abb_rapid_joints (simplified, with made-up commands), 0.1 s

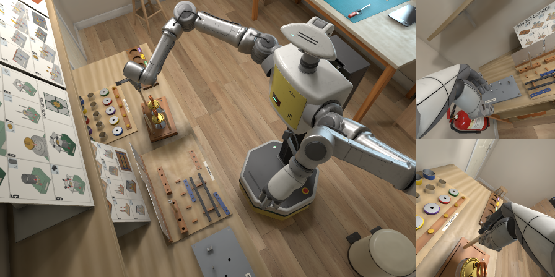R joints 93 71 -104 93 77 -91 133, 671 -506 1031, 1 2 -100, -5 -100 -2, 2, tips 17 40 134, 26 59 136, 6 59 134, -11 46 60. L joints 46 115 -8 144 99 -81 75, 426 362 1254, 0 0 -100, -96 -27 0, 35, tips 14 -25 134, 26 -77 136, 7 -77 135, -11 -43 71. Torso joints 726. Base. Camera 660 554 2061, -15 -50 -85, -90 42 -8
T_ROB_R: MoveAbsJ [92.6,71.4,-103.7,93.2,77.1,-91.4,132.8], v10, fine, tool0;
T_ROB_R: g_MoveTo 2.3;
T_ROB_R: Set_thumb [16.9,40.5,134.3];
T_ROB_R: Set_index [26.5,59.3,135.7];
T_ROB_R: Set_middle [6.0,58.7,134.4];
T_ROB_R: Set_ring [-10.7,46.2,60.3];
T_ROB_L: MoveAbsJ [45.9,115.0,-7.6,144.2,99.4,-81.4,74.9], v10, fine, tool0;
T_ROB_L: g_MoveTo 35.4;
T_ROB_L: Set_thumb [14.4,-25.1,134.3];
T_ROB_L: Set_index [25.8,-76.8,135.7];
T_ROB_L: Set_middle [7.3,-76.7,135.2];
T_ROB_L: Set_ring [-10.7,-43.4,71.2];
Set_torso [726.0];
Set_base [0.0,0.0,0.0];

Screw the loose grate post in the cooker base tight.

T_ROB_R: MoveAbsJ [92.5,68.2,-102.9,88.2,81.7,-96.7,138.8], v200, fine, tool0;
T_ROB_R: g_MoveTo 0.0;
T_ROB_R: Set_thumb [17.8,55.2,129.3];
T_ROB_R: Set_index [24.2,51.5,132.8];
T_ROB_R: Set_middle [5.9,55.5,132.8];
T_ROB_R: Set_ring [-10.6,45.7,60.8];
T_ROB_L: MoveAbsJ [46.2,115.3,-7.8,144.3,99.7,-81.1,75.0], v20, fine, tool0;
T_ROB_L: g_MoveTo 35.1;
T_ROB_L: Set_thumb [13.8,-25.1,134.3];
T_ROB_L: Set_index [25.8,-75.9,135.6];
T_ROB_L: Set_ring [-10.6,-43.4,71.3];
